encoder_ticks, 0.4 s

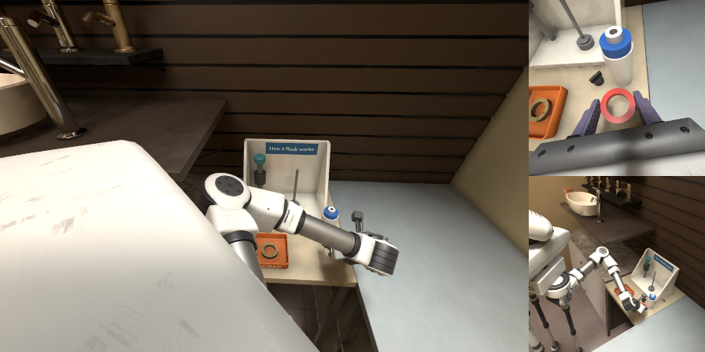R joints -77 100 111 127 137 86 60, 673 251 917, 36 62 -70, 87 -50 0, 57. Torso joints 685. Base. Head 50 36. Camera 226 67 1492, 52 62 -59, 77 -64 0
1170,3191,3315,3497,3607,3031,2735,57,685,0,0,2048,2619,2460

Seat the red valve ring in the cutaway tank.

1091,3282,3181,3479,3475,2990,2860,51,687,0,0,2048,2619,2460
